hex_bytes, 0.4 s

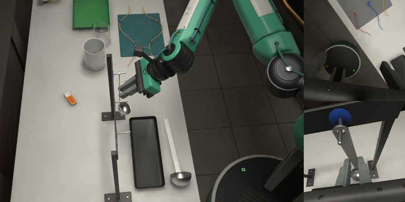R -44 882 617, -73 67 -10, -13 0 99, 15. L 216 763 114, 0 100 0, -78 0 63, 110. Camera 1120, 4 83 55, 100 -5 0

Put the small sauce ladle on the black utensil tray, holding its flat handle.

77D80170680878780AFFF800800800800800800000
